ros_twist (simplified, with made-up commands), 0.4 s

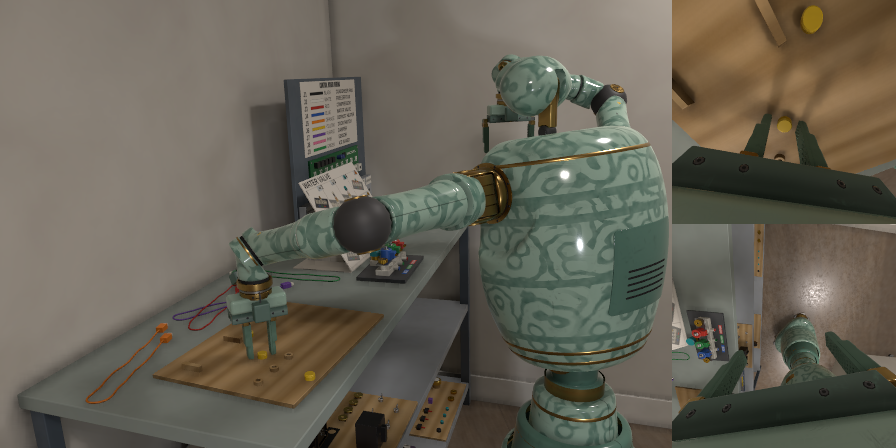R 408 -236 332, 0 0 -100, -57 -82 0, 110. L 271 627 26, 1 0 -100, -19 -98 0, 35. Base. Camera -746 1047 537, 83 -50 -23, -53 -85 -6

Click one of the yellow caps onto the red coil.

right_twist: {linear: {x: 0.000, y: 0.000, z: 0.000}, angular: {x: 0.00, y: 0.00, z: 0.00}}
right_gripper: {position: 0.110}
left_twist: {linear: {x: 0.001, y: 0.000, z: -0.002}, angular: {x: 0.00, y: 0.00, z: 0.00}}
left_gripper: {position: 0.000}
cmd_vel: {linear: {x: 0.000, y: 0.000}, angular: {z: 0.000}}
